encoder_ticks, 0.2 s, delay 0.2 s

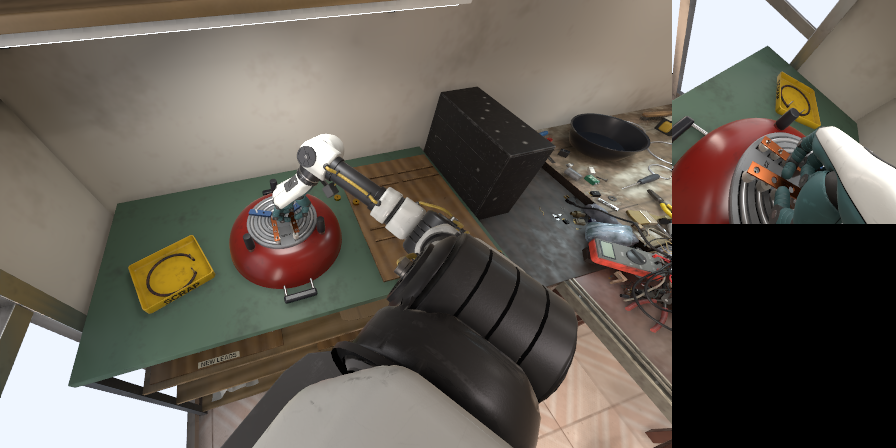R joints 11 45 97 75 -81 -49, 441 -370 141, 1 1 -100, 55 83 1, 3, tips 17 33 107, 18 58 108, 7 45 63, -10 43 56, -22 42 51. Torso joints 455. Base. Head -51 51. Camera 39 -65 732, 40 -49 -78, -78 -63 0
2170,2560,3156,2897,1124,1489,3,17,33,107,18,58,108,7,45,63,-10,43,56,-22,42,51,455,0,0,2048,1468,2627

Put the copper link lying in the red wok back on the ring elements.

2218,2528,3090,2898,1063,1496,0,17,38,103,19,51,105,7,44,63,-11,42,56,-21,42,51,455,0,0,2048,1468,2627
